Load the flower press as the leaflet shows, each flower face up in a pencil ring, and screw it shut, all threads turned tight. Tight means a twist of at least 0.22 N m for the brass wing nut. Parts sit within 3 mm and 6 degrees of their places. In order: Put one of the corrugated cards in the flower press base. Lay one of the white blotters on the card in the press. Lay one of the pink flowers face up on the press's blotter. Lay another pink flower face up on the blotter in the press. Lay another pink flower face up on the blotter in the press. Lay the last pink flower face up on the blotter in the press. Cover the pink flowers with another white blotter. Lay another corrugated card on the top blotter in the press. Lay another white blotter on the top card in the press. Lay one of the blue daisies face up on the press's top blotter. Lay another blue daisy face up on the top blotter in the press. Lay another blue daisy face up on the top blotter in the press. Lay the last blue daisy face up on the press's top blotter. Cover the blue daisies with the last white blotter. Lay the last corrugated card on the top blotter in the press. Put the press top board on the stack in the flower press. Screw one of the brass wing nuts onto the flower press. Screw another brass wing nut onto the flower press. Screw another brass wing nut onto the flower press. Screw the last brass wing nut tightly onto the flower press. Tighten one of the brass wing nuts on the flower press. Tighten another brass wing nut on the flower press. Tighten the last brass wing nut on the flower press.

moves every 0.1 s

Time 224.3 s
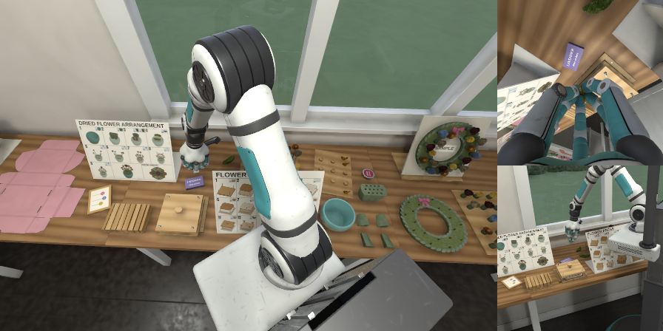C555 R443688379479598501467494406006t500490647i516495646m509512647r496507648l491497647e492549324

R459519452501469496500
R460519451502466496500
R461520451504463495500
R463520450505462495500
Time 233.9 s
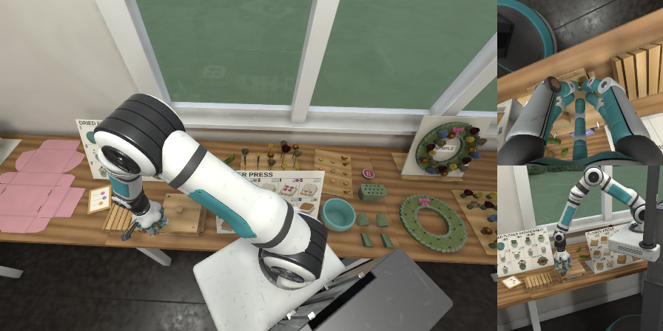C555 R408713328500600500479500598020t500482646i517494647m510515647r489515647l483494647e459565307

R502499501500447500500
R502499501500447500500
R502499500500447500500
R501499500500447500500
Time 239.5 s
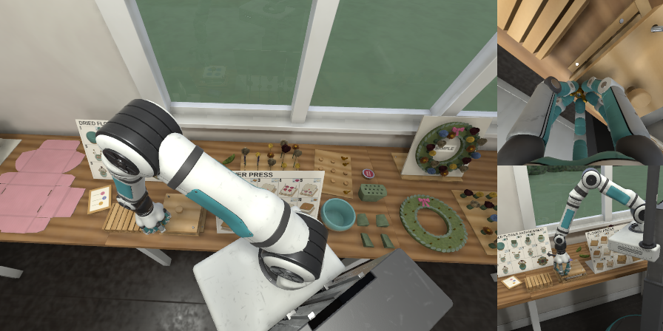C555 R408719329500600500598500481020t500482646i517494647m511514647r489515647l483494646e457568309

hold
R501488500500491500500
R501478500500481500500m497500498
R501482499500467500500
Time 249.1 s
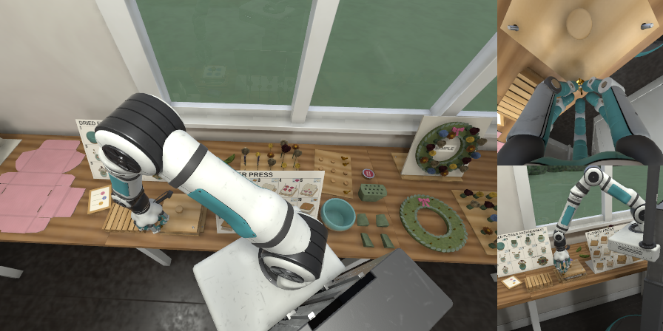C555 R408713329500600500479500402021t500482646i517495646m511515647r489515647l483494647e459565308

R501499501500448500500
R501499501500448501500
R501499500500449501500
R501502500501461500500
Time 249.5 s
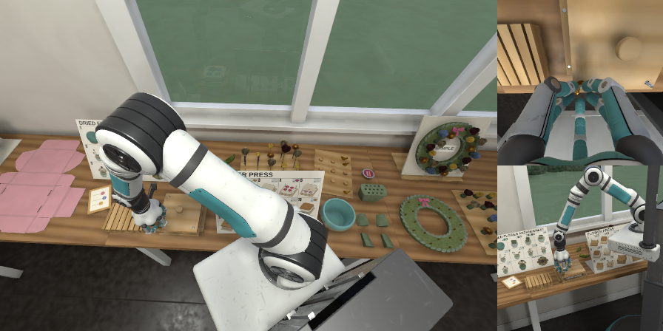C555 R408713329500600500554500416021t500482646i517495646m511515647r489515647l483494647e459565308

R501506500501474500500
R501511500500484500500
R501513500
R502509500500517500500
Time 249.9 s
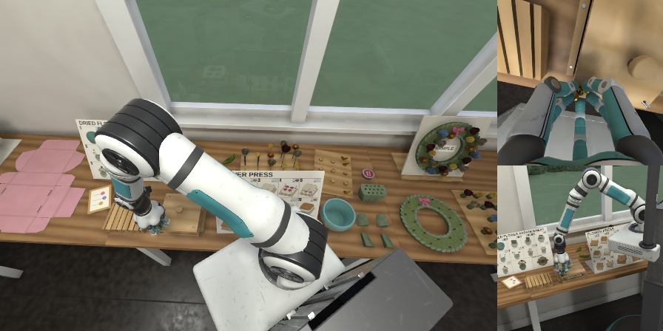C555 R407718329500600500572500431021t500482646i517494646m511515647r489515647l483494647e457568309

R503502500500540501500
R504499500500551501500i500501500
R504499500500553500500
R503500500500552500500
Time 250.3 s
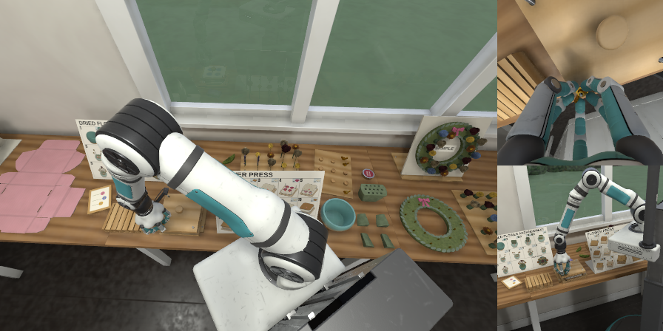C555 R408718329500600501515501401021t500482646i517492646m511515647r489515647l483494647e457568309

R503500499500552500500i500503500
R503499499500552500500
R503499499500552501500i501504500r500499499
R502499498500553501500
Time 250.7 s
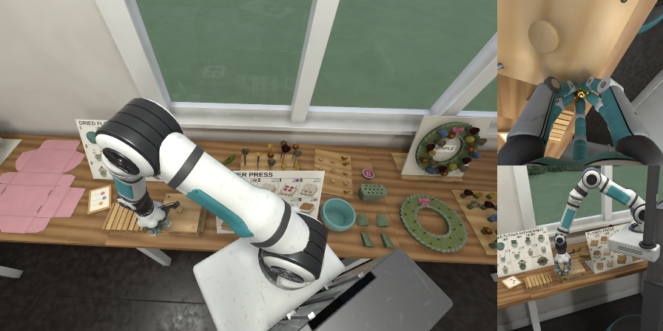C555 R409719329500600501434500425021t500482646i517493646m511515647r489516647l483494647e457568309

R502499498500553500500r500498499
R502499498500552500500i501504501
R501499498500552501500
R501499498500553501500
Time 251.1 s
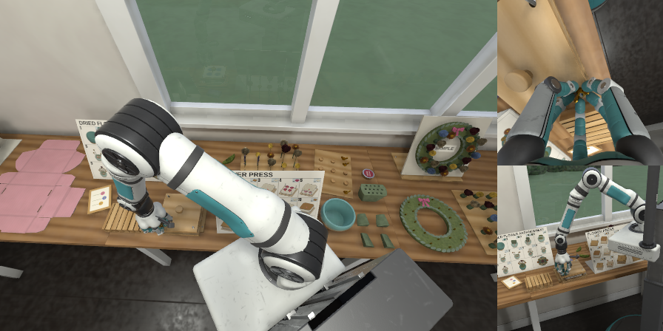C555 R409719329500600501401500484021t500482646i517495647m511515647r489515646l483494647e457568309

R501499498499553501500r501498500
R501500498499552501500
R500500499500552500500
R500499499500552500500i501502499
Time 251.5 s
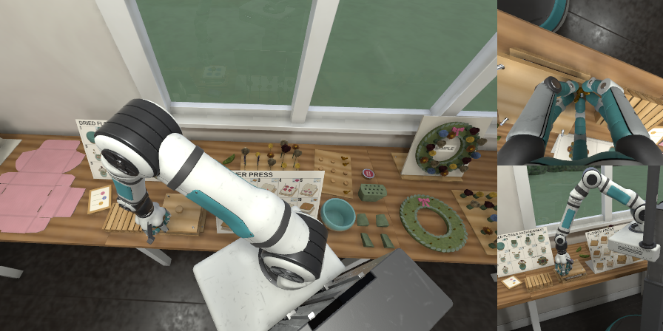C555 R409719328500600500425500566020t500482646i517495647m511515647r490514647l483494647e457568309

R500499499500553500500
R500499499500553500500
R499499499500552501500i499502499
R499499499500552501500r499499500
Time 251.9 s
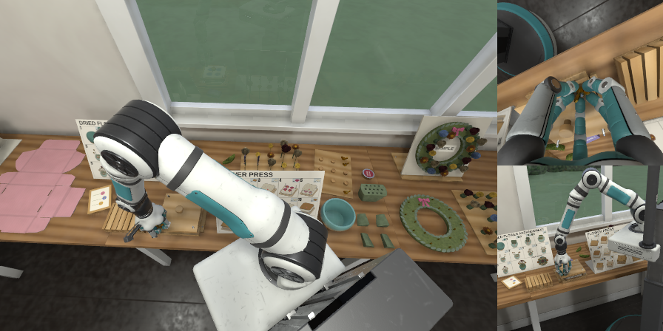C555 R408719328500600500484500599020t500482646i518495647m511515647r490514647l483494647e457568308

R500499500500553500500i499502499
R500499500500553500500
R500499500500552501500i499502499
R500499501500552501500r499500500
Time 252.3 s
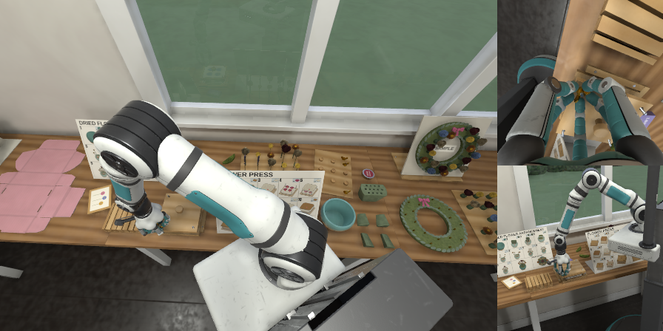C555 R408719328500600500567500575020t500482646i518494647m511515647r490514647l483494647e457568308

R501499501500552500500i498502499
R501499501500552500500
R501499501500553500500
R501499502500553500500
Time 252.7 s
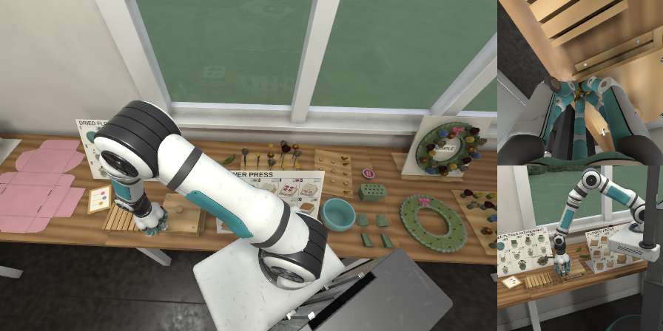C555 R407719328500600500600500505020t500482646i518494647m511515647r489514647l483494647e457568309

R502499501500539500500
R502499500500517501500
R502499500500504501500
hold
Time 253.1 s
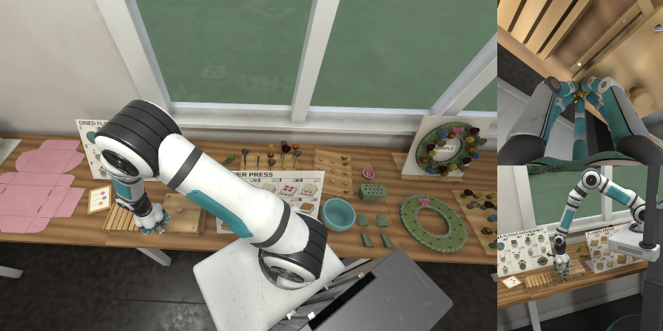C555 R407719329499600500598501480020t500482646i517494646m511515647r489514647l483494647e457568309

Ri499503500
Rr501500500
R501492499500495499500
R501483499500487499500i499504499
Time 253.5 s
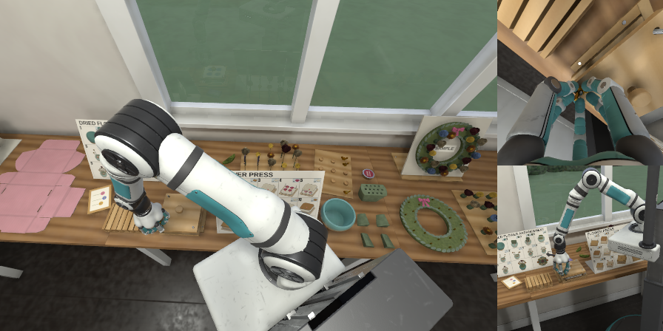C555 R407718329500600500599500483020t500482646i517494647m511515647r489514647l483494647e457568309

R501482499500473500500
R502490500500458500500i500500499
R502497500500450500500i500498500
R501499500500448500500i501497501
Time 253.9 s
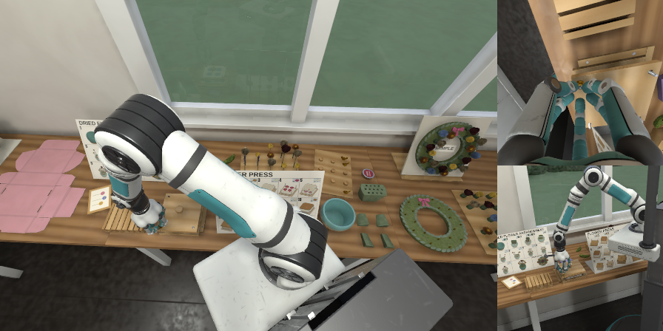C555 R408713328501600500588499547020t500482646i516496646m511515647r490514647l483494647e459565308

R501499500500447500500
R502499500500447500500
R502499500500448500500
R502499500500448500500
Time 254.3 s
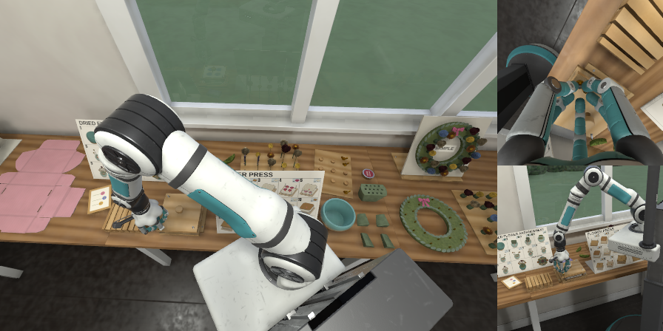C555 R408713329500600501529499596020t500482646i517495647m511515647r490514647l483494647e459565308

R502499500500447500500
R502498499500447500500
R502498499499447500500
R502499500499447499500
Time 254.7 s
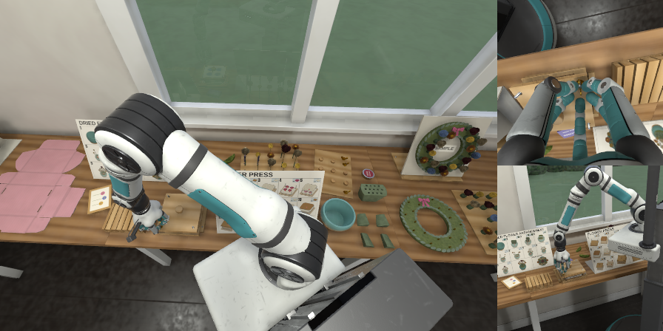C555 R408713328500600500452500588020t500482646i517495647m511515647r490514647l483494647e459564308

R502499500500447500500
R502499500500447500500
R502499499500447500500
R502499499500447500500
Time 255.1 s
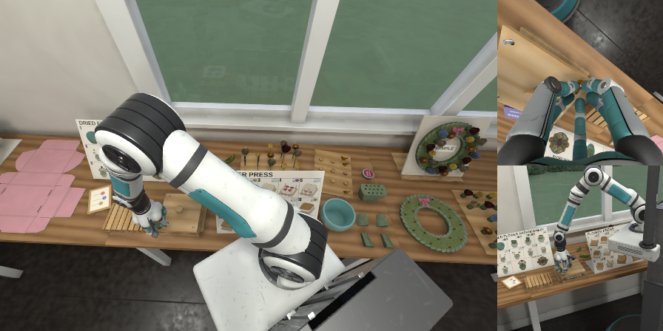C555 R408713328500600500404500527020t500482646i517495647m511515647r490514647l483494647e459565308

R502499500500448500500
R502499500500448500500
R502499500500447500500
R502498499500447500500
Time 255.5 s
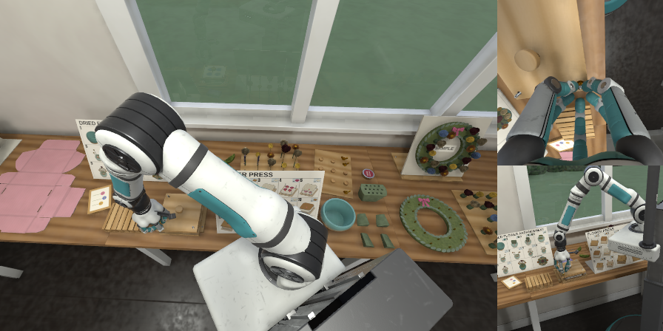C555 R409713329500600500413500450020t500482646i517495647m511515647r490514647l483494647e460564308

R502498499500447500500
R502499499500447500500
R502499500500447500500
R502499500500448500500
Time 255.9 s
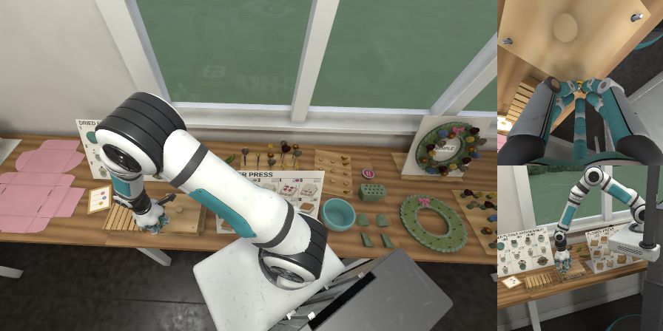C555 R409713328500600500474500403020t500482646i517495647m511515647r490514647l483494647e460564308

R502499500500448500500
R502499499500447500500
R502499499500447500500
R502500500500452500500
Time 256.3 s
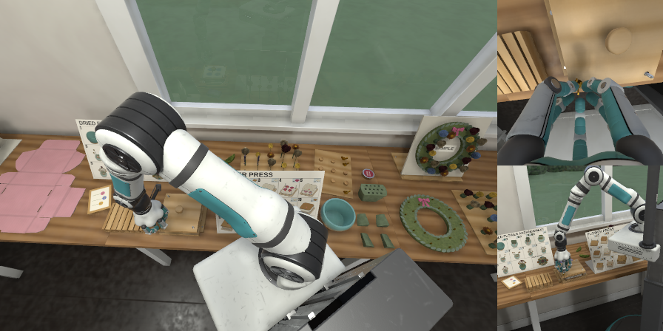C555 R409713328500600500550500413020t500482646i517495647m511515647r490514647l483494647e460564308

R502503500500465500500
R501507500500477500500
R501512500500485500500
R501513499500499500500
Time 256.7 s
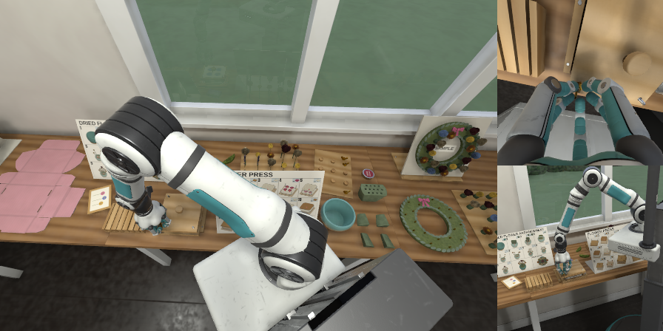C555 R409718328501600500574499433020t500482646i517495647m511515647r490514647l483494647e458566308

R501507499500524501500
R501501498501544501500
R501499498501552500500r499500500
R500499498500553500500
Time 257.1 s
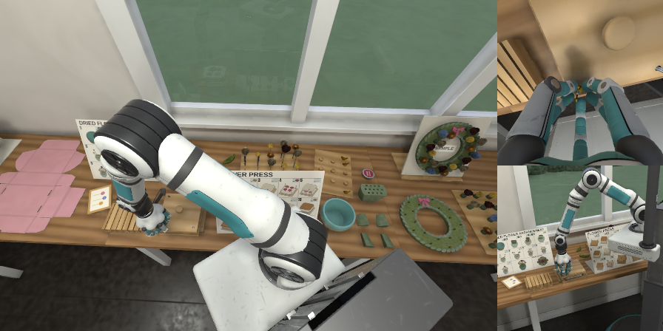C555 R409719328501600500520500402020t500482647i517495647m511515647r491515647l483494647e457568308

R500499499500552500500
R500499499500552500500r498499500
R500499499500553501500
R500499499501553501500
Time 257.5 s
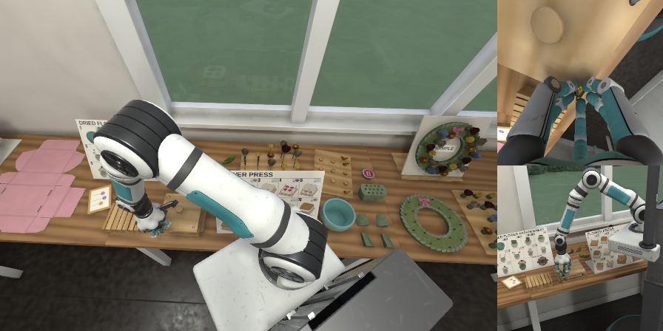C555 R408719327500600500445500417021t500482647i517495647m511515647r490516647l483494647e457568308

R500499500500552500500t500501500
R499499500500552500500r498498499
R500499501500553500500r498497499
R500499501500553500500
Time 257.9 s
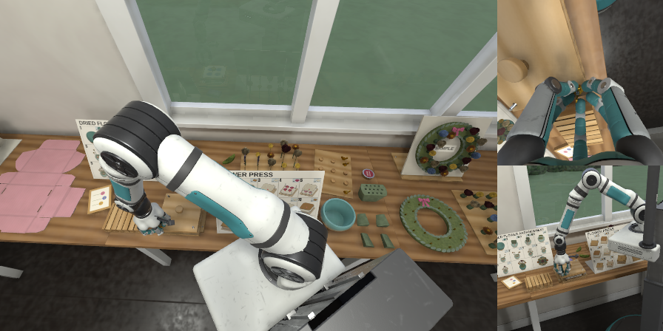C555 R408719328501600500402501480021t500482647i517495647m511515647r489516647l483494647e456568308

R500499501500552500500
R501499502500552501500
R501499502501552501500r499497499
R501499502500553500500
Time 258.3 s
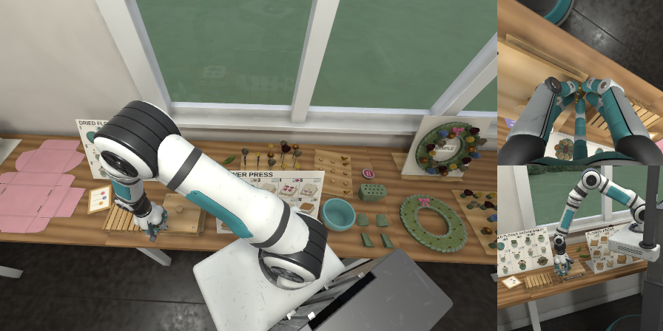C555 R407719328500600501416500555020t500482647i517495647m511515647r489515646l483494647e456569309

R502499501500553500500
R502499501500552500500
R503499501500552501500r498497500
R503499501501553501500
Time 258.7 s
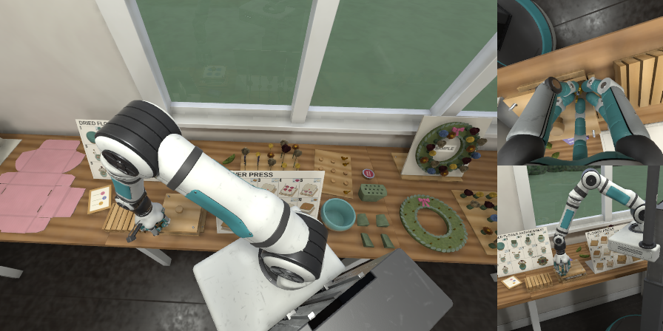C555 R408719329500600500480500598020t500482647i517495647m511515647r490515646l483494647e457569309

R503499501500553500500
R503499500500552500500
R504499500500552500500
R503499499500552500500
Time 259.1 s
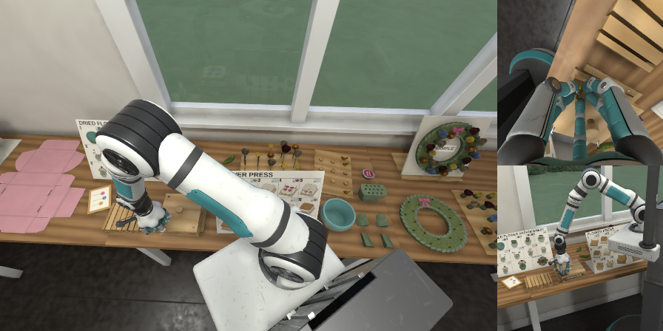C555 R408719329501600500555500583020t500482647i517495647m511515647r490514646l483494647e457569309

R503499499500553500500
R503499499501553501500
R503499499501552501500
R503499498500552500500
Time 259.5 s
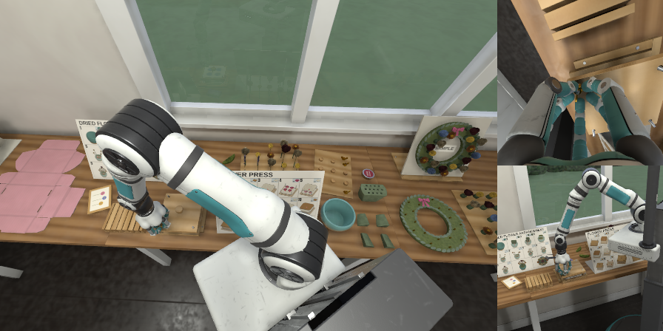C555 R409719329500600500598500520020t500482647i517495647m511515647r490514646l483494647e457568309

R502499498500550500500
R501499499500533500500
hold
R501499500500502500500
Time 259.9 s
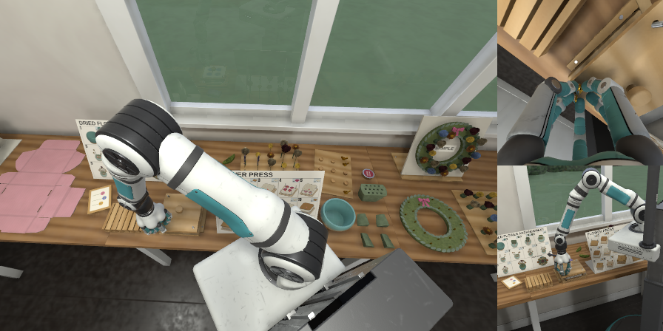C555 R409719329501600500598499481020t500482647i517495647m511515647r489514646l483494647e457568309

Rt500500499r498499500
hold
hold
R501488499500492501500
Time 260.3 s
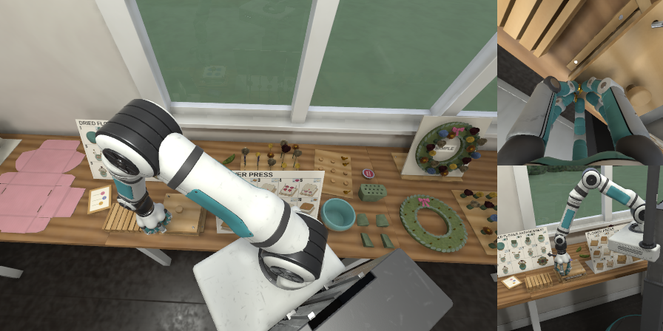C555 R409719329501600500598499481020t500482646i517495647m511515647r489514646l483494647e457568309

R501480499500482501500r498500500
R502484500500469501500
R502494500500458500500t500500501r501501500
R501498500500453500500
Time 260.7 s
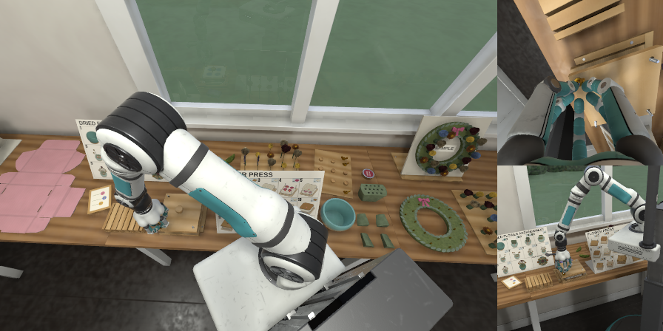C555 R409714329500600500594500533021t500482647i517495647m511515647r488514646l483494647e460564308

R500499500501452500500r502501500
R501499500501452500500
R501499500500454500500
R502502500500464500500
